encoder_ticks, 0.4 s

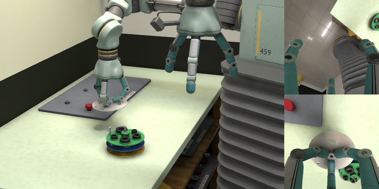R joints 111 79 -121 118 -120 94 98, 373 -429 888, 0 0 -100, -4 100 0, 15, tips 0 -16 132, 14 8 132, -14 7 132. L joints 118 14 -99 78 -102 116 -66, 517 44 1122, 0 0 -100, 0 -100 0, 142, tips 0 82 147, 71 -41 147, -71 -41 147. Torso joints 338. Base. Camera 1269 656 1430, -65 -68 -34, -72 69 -1
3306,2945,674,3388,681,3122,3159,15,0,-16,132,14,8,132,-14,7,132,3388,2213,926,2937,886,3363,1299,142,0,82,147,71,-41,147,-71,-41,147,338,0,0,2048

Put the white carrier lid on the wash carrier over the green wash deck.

3249,2841,737,3403,697,3107,3527,0,0,-14,130,12,6,131,-10,4,130,3388,2213,926,2938,886,3363,1300,142,0,82,147,71,-41,147,-71,-41,147,338,0,0,2048
